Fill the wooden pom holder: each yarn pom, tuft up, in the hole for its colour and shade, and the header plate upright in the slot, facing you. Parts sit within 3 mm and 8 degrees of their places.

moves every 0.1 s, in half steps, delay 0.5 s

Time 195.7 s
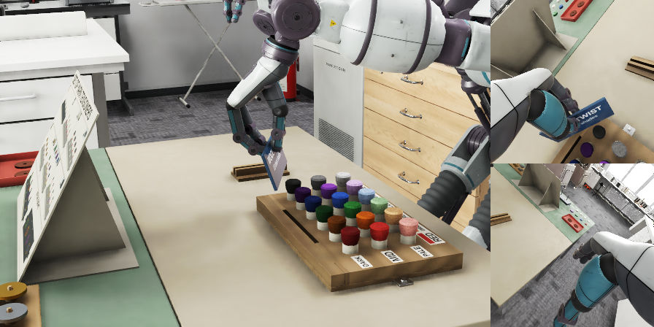C518 R507553763500600500417500445119t521486652i530630654m506630655e524565871 L510594575527596498596473489001t521455653i533434655m509433654e630557581

L504510413493476495500
L503514428
L503522449498496499500
L501516475
hold
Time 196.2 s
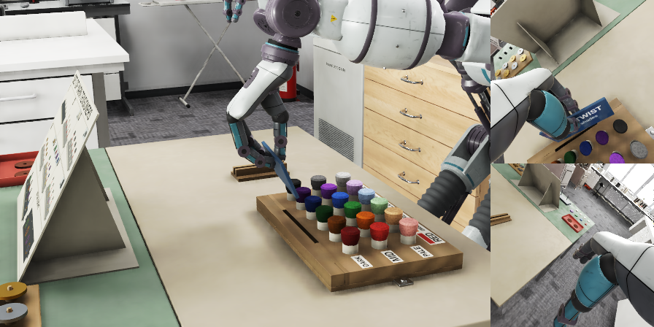C518 R507553763500600500417500445119t521486652i530630654m506630655e524565871 L511594558533594503592467523001t521455653i533434655m509433654e627553582

hold
hold
L517512507496504505500
L530522510494506510500
L535526510
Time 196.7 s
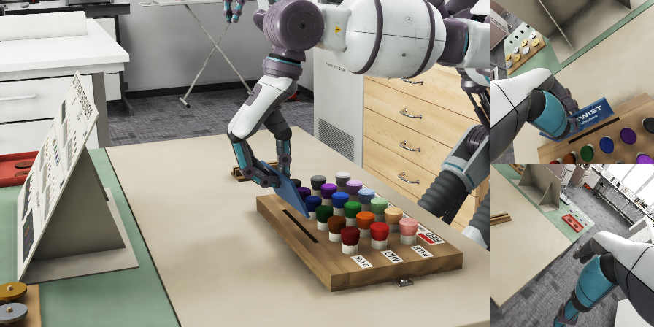C518 R507553763500600500417500445119t521486652i530630654m506630655e524565871 L511598545534594504589466531001t521455653i533434655m509433654e623554584

L526520506499502504500
L507518503
L496514500
L494508500502500501500
hold
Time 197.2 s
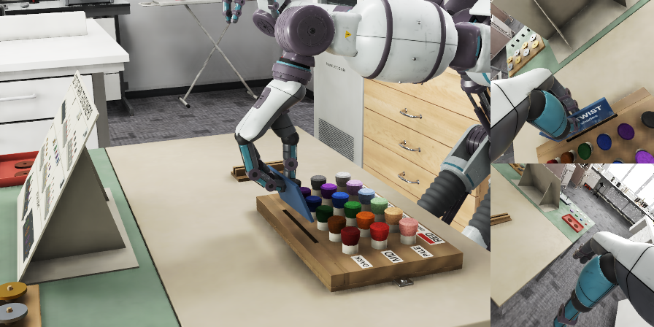C518 R506553763500600500417500445119t521486652i530630654m506630655e524565871 L515601546530595500591471530001t521455653i533434655m509433654e630556581

hold
hold
L500504500
L499508497499498502500
L499508497e503496499
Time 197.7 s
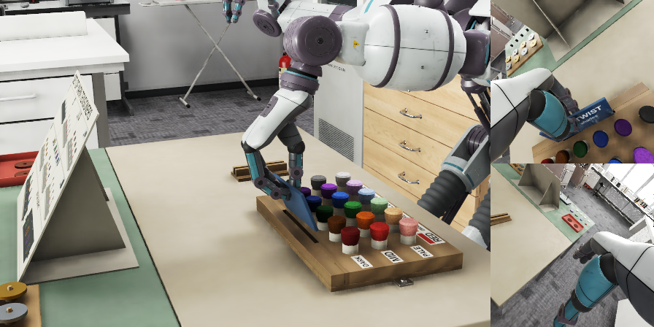C518 R506553763500600500417500445119t521486652i530630654m506630655e524565871 L516604546529596500591472529001t521455653i533434655m509433654e634558580

L499506497
L496504499
L496508499
L496506500
L498506499t501486495i499507497
